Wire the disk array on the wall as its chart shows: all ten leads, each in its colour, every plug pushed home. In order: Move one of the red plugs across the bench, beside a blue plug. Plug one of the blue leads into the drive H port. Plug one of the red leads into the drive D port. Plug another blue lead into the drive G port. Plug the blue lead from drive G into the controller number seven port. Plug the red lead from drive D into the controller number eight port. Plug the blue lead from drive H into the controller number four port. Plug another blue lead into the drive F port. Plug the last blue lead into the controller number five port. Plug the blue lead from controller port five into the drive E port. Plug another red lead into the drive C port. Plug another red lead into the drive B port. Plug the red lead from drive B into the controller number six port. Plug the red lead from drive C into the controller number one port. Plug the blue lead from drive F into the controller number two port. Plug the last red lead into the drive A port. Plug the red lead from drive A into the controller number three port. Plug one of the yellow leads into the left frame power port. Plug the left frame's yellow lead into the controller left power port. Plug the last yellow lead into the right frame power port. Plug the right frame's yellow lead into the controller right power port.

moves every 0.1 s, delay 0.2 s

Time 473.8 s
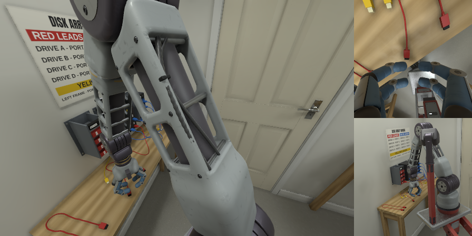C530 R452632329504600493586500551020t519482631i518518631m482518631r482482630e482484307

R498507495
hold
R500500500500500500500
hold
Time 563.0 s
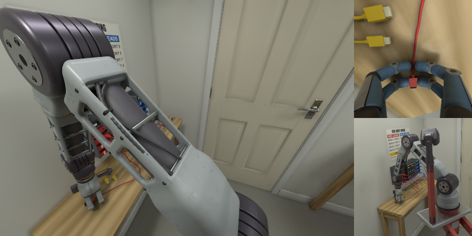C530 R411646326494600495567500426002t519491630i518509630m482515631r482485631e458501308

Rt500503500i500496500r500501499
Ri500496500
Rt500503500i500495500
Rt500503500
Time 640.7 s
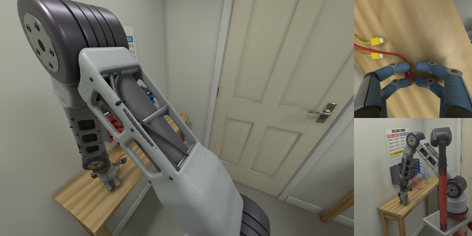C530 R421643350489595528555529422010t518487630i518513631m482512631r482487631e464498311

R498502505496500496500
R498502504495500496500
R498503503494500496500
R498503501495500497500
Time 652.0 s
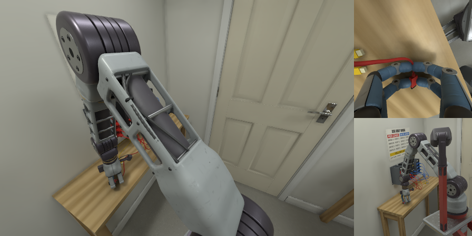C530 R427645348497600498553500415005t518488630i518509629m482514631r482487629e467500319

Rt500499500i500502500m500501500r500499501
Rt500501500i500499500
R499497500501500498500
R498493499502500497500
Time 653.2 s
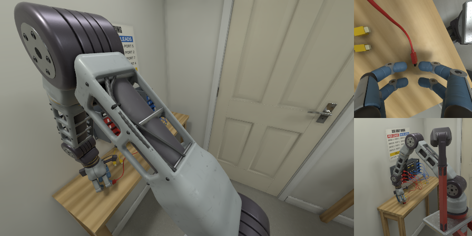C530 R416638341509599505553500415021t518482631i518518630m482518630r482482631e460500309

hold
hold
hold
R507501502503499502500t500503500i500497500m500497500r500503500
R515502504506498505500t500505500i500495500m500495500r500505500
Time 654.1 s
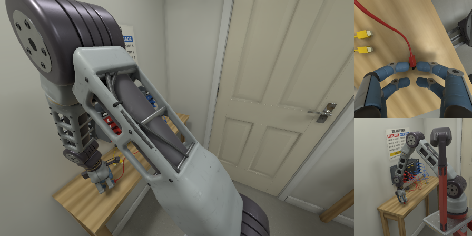C530 R423639343499598518555515418010t518487630i518513630m482512630r482488630e465496308

R514503503506498505500t500499501i500502502m500503502r500498502
R512503503505498504500t500499501m500502502
R508504502503499503500i500503502m500503502
R503506502
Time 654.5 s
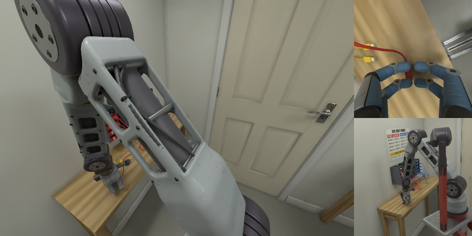C530 R430641344490596526556527422008t518487630i518512630m482512630r482489630e468494308

R500506502
R499503502501500500500
R499501503
R498501503r500498502
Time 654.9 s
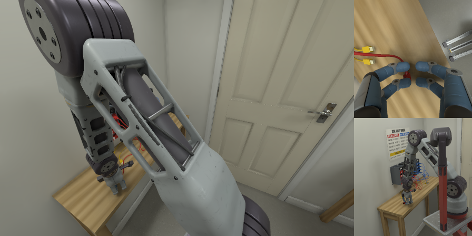C530 R430642345488595528556529422010t518487631i518513631m482512631r482488629e467494309

R498501503
R498502502r500498502
R498502503
R498501503
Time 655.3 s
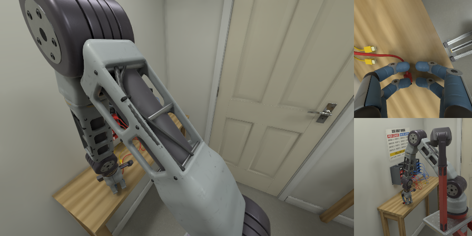C530 R430642346489595528556529422010t518487631i518513631m482512631r482487631e467495309

R498499503
R498500502r500500499
R499500502
R499500502
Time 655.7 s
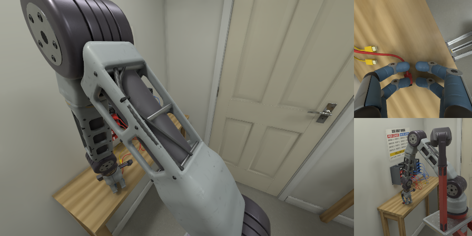C530 R429642347489595528556529422010t518487631i518513631m482512631r482487631e467495310

R498500503
R497501503499500500500
R498502503498500499500
R498502504497500498500
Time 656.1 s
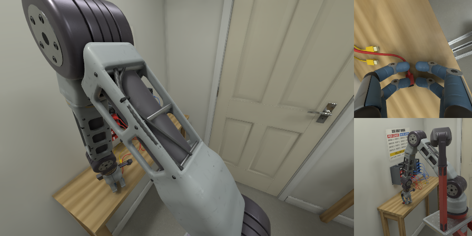C530 R428643348489595528556529422010t518487631i518513631m482512631r482487630e466496311

R498502504496500497500
R498502504495500496500
R498503502495500496500
R498503501495500496500
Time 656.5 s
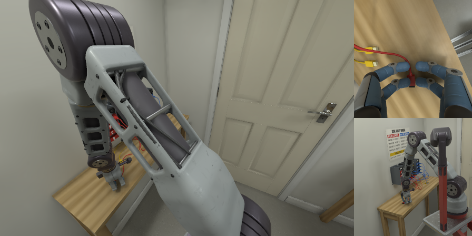C530 R427644349493597522557522421010t518487631i518513631m482512631r482487630e466497313

R499502500496500497500r500500501
hold
R500502500
Rr500499503
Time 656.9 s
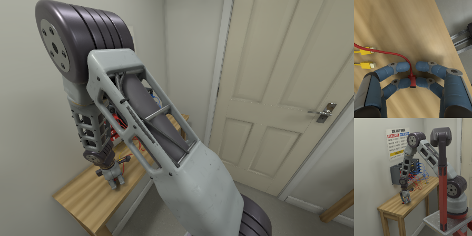C530 R427644349496598517557516420010t518487631i518513631m482512631r482488629e465498314

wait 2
Rr500498504
R500503500
R499503501r500497504
R498503502
R497503503r500496505
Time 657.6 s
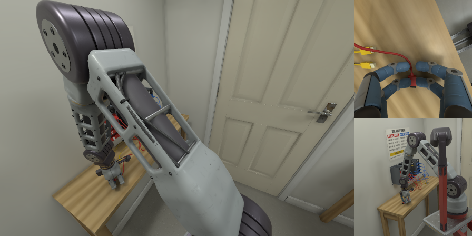C530 R427644350496598517557516420010t518487631i518513631m482513631r482489629e465498314

R497503503r500495505
R497503504r500494505
R497503504r500493506
R497503504m500498499
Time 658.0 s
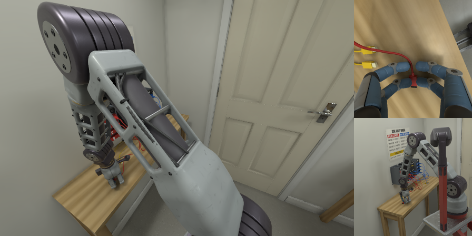C530 R426644351496598517557516420010t518487631i518513631m482514631r482490629e465499315

R497503504r500492506
R497503504r500492506
R497503504r500491506
R498503503
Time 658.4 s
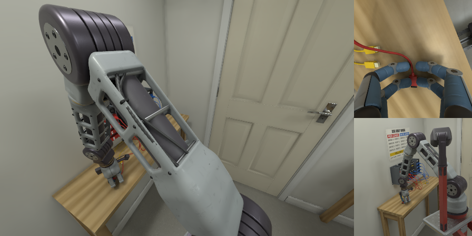C530 R425644352496598517557516420010t518487631i518513631m482514631r482489629e465499315

R498503503m500497499r500492506
hold
Rr500492506
Rr500493506
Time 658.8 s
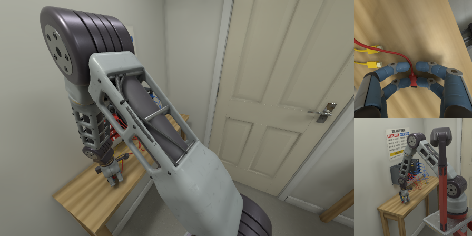C530 R424644353496598517557516420010t518487631i518513631m482514631r482487630e465500316

R500504501500500499500m500497499
Rr500496505
Rm500499500r500504498
Rm500501500r500506496
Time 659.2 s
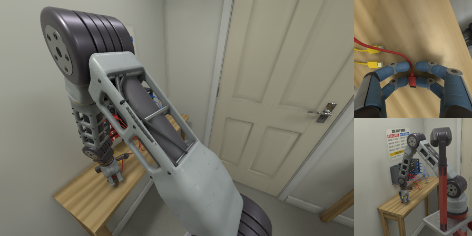C530 R424645353496599517558516420010t518487631i518513631m482512630r482480636e464500316

Rr500507494
Rm500501500r500507495
Rr500506496
Rt500499500i500501500m500500501r500505497
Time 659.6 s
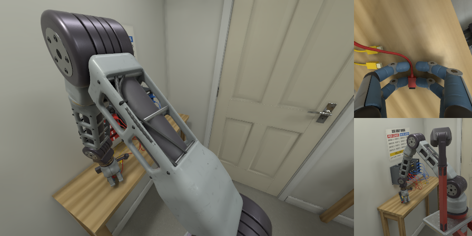C530 R424645353497599517558516420010t518487631i518513631m482513630r482484632e464500316

R500501499497500501500m500499500
R500503500494499502500
R501504501492499503500
R501503501492499504500
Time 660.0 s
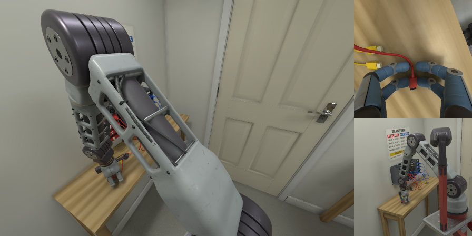C530 R424645353496599514557514419011t518486631i518513631m482515631r482486630e465500317

R500502501494499504500r500504499
R499502501495499503500
Rm500497499
Ri500501501
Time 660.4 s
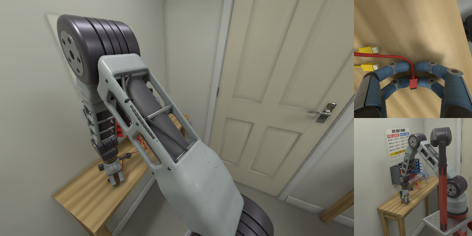C530 R424645353491599504558509419011t518486631i518513630m482516631r482486630e467501321

Rm500496498
hold
Ri500502502m500495498
Rr500504499
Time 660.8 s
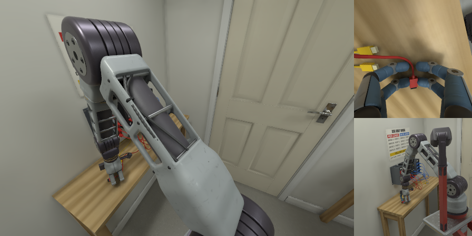C530 R424646353490599502558508419011t518486631i518513630m482516631r482486630e467501321

hold
Rm500495498
Ri500503502
Rt500501500i500501502m500497499r500503499
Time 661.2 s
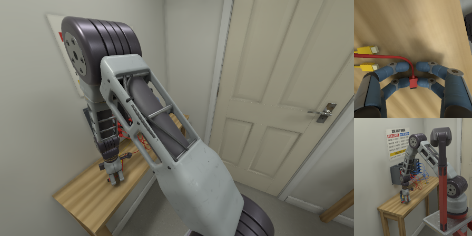C530 R424646353490599502558508419011t518486631i518513630m482515631r482486631e467501321

R500502500t500505500i500496501m500499499r500501499
Rm500499500r500501500
Rt500504500i500496501
Rt500504500i500496501m500499500r500501500
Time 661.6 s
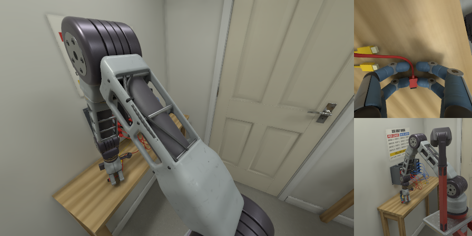C530 R424646353490599502558508419007t518489631i518512630m482515631r482485631e467501321

Ri500496501
Rt500504500i500496501
Ri500495500
Rt500502498i500496498m500495497r500505497
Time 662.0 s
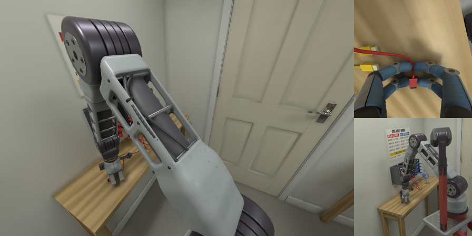C530 R424645353490599503558508419001t518492631i518508630m482516631r482485631e467501321

Rt500509493i500486491m500484491r500516491
Rt500515488i500477483m500475483r500525483
Rt500517486i500475480m500473481r500528480
Rt500516488i500477482m500474482
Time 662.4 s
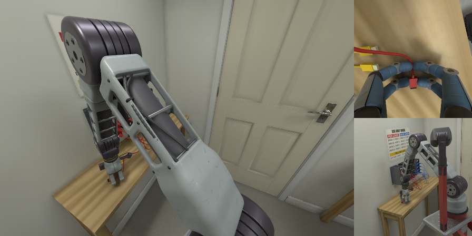C530 R424646353490599503558508419000t518493630i518506629m482514630r482486631e467501321

hold
hold
R500497500
R500493500
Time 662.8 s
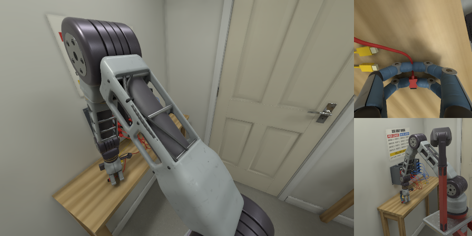C530 R424646353490599503558508419000t519494629i518505628m482514630r482486631e467501321

R500487500
R500483500
R500484500
R500488500
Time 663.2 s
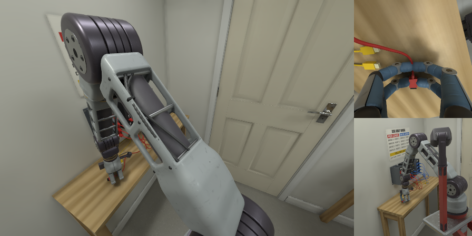C530 R424642353490599503558508419000t519494629i518505628m482514630r482486631e469498319

R500493500
hold
hold
R501503499500502498500
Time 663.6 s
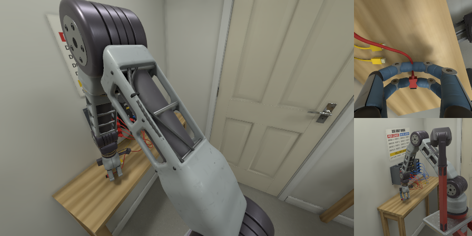C530 R424638353490599503558508419000t519494629i518505628m482514630r482486631e471496318

R502505496499504497500
R504510493498507496500
R506513491497509495500
R505514492497508495500
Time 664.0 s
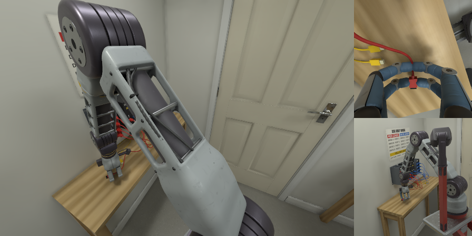C530 R424639352493600502555506417000t519494629i518505628m482514630r482486631e469498318

R503511494498505496500
R502508497
R501505499
hold
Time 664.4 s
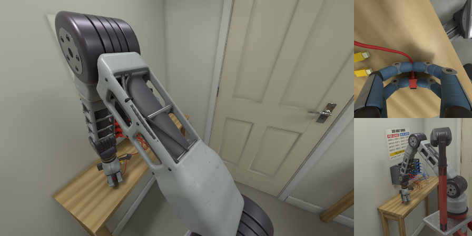C530 R427645349499600499547500412000t519494629i518505628m482514630r482486631e466501319

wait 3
Rt500513490i500480485m500476484r500525482
Rt500504496i500492494m500486493r500515491
Rt500492500i500507500m500499499r500501498
Rt500488502i500513502m500504501r500496500
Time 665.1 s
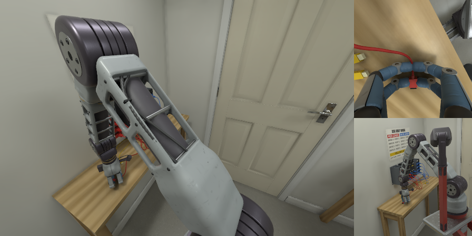C530 R427645349499600499547500412000t519494629i518505629m482514630r482486631e466501320

Rt500488502i500514503m500505501r500496500
Ri500509502m500504501r500496500
Rt500498500i500503501m500502500r500498500
Rt500501500r500500499
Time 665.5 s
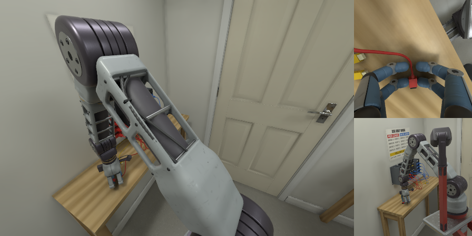C530 R427645349499600499547500412019t519482631i518517630m482517631r482483631e466501320

R499498500501500499500i500499500m500499500r500501500
R498493499501500498500
R494488496502500496500
R487485492503499495500
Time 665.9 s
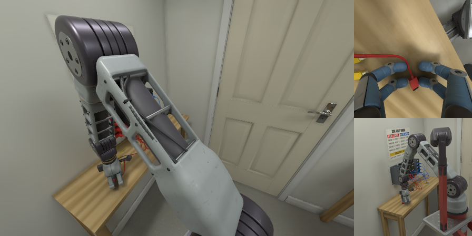C530 R426644349500600500547500412020t519482631i518518631m482518631r482482631e466501319

R479487488504497495500
R474490485503496495500
R475494485502496496500
R481496488501497498500
